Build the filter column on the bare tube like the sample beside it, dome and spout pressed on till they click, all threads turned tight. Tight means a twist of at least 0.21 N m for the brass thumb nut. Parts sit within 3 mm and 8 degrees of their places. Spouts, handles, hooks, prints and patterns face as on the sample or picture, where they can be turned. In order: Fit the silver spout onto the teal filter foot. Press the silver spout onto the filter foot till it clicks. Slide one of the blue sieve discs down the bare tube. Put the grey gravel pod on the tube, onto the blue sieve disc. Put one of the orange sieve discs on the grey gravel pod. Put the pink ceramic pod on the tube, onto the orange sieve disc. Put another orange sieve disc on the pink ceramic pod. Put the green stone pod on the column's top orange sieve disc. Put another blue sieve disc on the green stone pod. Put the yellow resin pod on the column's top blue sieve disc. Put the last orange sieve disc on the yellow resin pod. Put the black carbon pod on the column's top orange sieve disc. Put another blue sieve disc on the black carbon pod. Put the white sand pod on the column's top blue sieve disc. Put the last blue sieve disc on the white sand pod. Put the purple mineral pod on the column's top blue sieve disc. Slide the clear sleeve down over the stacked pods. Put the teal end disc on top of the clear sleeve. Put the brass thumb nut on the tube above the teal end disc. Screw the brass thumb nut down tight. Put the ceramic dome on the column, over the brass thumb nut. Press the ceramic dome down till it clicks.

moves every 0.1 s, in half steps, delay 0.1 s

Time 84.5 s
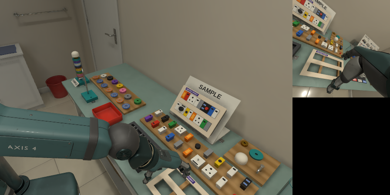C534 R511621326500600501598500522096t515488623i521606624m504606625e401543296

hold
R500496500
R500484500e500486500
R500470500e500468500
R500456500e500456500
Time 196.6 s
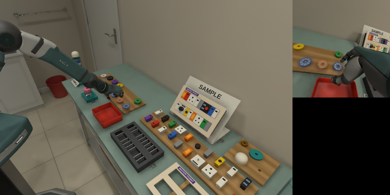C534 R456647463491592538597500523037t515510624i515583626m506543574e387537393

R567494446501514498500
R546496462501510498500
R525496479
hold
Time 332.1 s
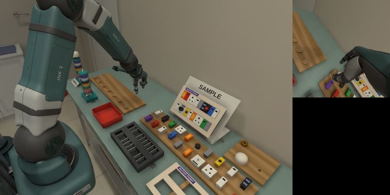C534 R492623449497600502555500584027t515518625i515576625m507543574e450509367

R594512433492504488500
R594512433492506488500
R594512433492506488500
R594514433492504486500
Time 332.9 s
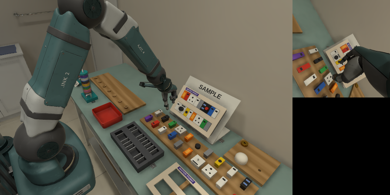C534 R530629421512599491560500580027t515518625i515576625m507543574e464512361

R594520433492504488500
R593522434491506490500
R594524437493506491500
R595524440492504488500
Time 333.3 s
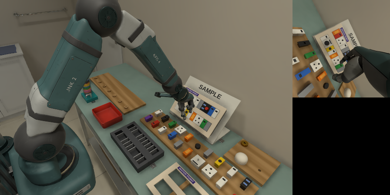C534 R549633408519597484563500578027t515518625i515576625m507543574e473516359

R595526441492504488500
R596528444493504489500
R596532448493504491500
R600534454493502491500
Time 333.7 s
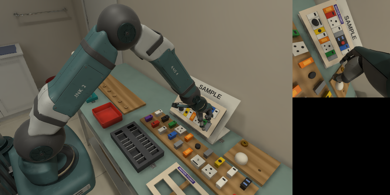C534 R568639396525594478565500576027t515518625i515576625m507543574e484524357

R600536461493502491500
R602538472495502492500
R603540483495500492500
R603544498496500494500
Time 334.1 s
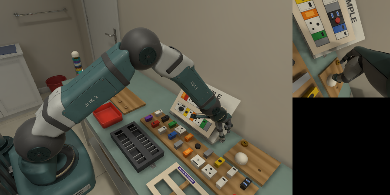C534 R589646387529592473567500575027t515518625i515576625m506543574e496537355

R601546514
R594548533
R583548546501498498500
R558544545
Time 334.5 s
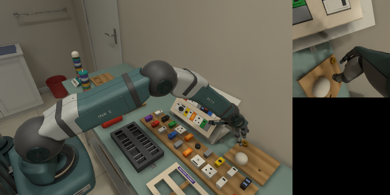C534 R610655389531591471567501574027t515518625i515576625m507543574e507559356

R532536533501498498500
R512520519
hold
hold
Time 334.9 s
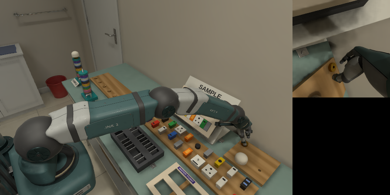C534 R619663395531591472566501575027t515518625i515576625m506543574e510578359

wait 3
R499500502
hold
R499500502500500500500
hold
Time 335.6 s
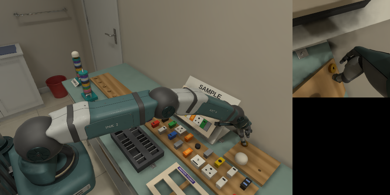C534 R619663396532591472566500575027t515518625i515576625m507543574e510578359

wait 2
R500512500
R500524500t500503499i500497500
R500530500t500505499m500500499
R500524500t500503500i500497500m499500500
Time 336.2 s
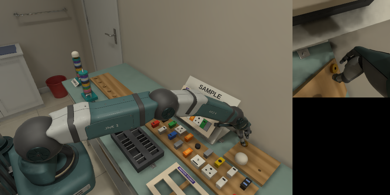C534 R619666396532591472566500575024t515519624i515574625m507543574e510582359

R498516499t500503500i500498500
Rt500499500i500501500
Rt500503500i500496500m500500499
Rt500504500m501500500
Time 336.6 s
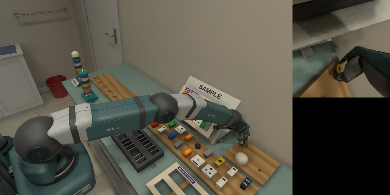C534 R619669396532591472566500575021t515522624i515573625m506543574e510583359

hold
Rt500504500i500496500
Rt500499500i500496500
Rt500502499i500497499
Rt500506498i501494498m500501498
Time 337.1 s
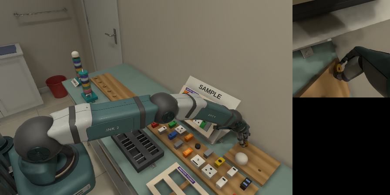C534 R619669396532591472566500575016t515525624i515568626m507543574e510583359

Rt501511498i501492498m500500497
Rm500500497
Rm500500497
Ri501491498m500500497
Ri501490498m500500497
